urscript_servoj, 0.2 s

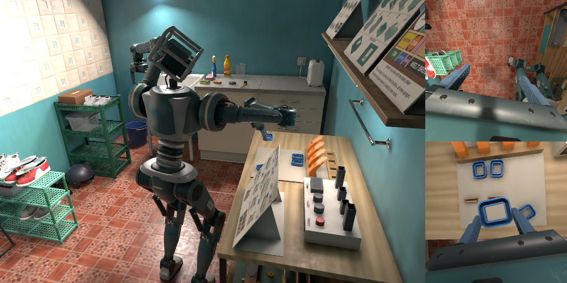R joints 80 65 -88 124 -119 101 124, 402 -338 171, 18 -39 -90, -91 -40 0, 66. L joints 147 -11 110 101 35 78 106, 314 475 411, 0 0 -100, 0 -100 0, 110. Torso joints 392. Base. Camera -1076 -849 870, 78 46 -43, 49 -87 -3
servoj([1.3930, 1.1415, -1.5409, 2.1721, -2.0738, 1.7605, 2.1667]) # right
rq_move(102) # right
servoj([2.5715, -0.1833, 1.9155, 1.7667, 0.6073, 1.3695, 1.8446]) # left
rq_move(0) # left
set_torso([0.392])
set_base([0.000, 0.000, 0.0000])

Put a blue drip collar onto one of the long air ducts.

servoj([1.4298, 1.2967, -1.4955, 2.2531, -2.0230, 1.7791, 2.0925]) # right
rq_move(125) # right
